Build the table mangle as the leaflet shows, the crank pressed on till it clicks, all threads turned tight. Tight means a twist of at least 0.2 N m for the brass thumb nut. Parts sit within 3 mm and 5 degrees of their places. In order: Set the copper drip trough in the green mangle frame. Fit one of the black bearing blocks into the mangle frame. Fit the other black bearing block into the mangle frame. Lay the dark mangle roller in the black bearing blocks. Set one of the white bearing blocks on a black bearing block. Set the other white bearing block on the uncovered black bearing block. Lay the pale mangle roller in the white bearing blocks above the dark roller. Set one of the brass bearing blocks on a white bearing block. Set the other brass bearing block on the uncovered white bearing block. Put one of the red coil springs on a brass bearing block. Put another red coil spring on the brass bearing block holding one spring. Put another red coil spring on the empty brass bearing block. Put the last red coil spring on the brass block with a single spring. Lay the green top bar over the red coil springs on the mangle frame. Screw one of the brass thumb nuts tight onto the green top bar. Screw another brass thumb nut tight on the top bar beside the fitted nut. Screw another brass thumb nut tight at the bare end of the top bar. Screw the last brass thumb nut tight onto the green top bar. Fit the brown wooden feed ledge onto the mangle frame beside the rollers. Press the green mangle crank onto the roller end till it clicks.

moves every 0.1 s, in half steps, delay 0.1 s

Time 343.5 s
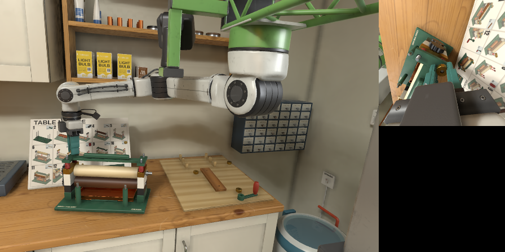C514 R394585467500600500450500586024e479515467

R502498499499606498500e499494498
R502498499500606500500
R502498499500606500500
R502496499499606498500e495496497
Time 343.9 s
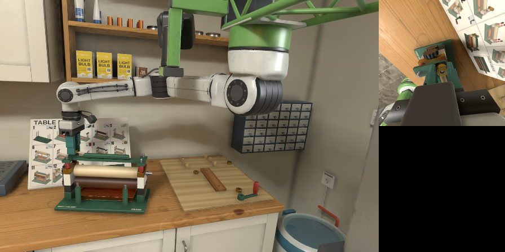C514 R394585467500600500515500599024e479514467

R502496499499606498500
R502496499500606500500e498494501
R502496499500606500500
R502496499500606500500e498494501
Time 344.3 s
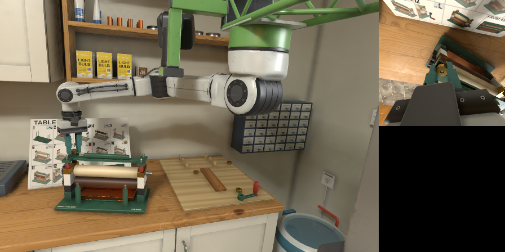C514 R394585467500600500586500552024e479514467

R502496499500606500500
R502496499500606500500e498496501
R502496499500606500500
R502496499499606498500e499490498
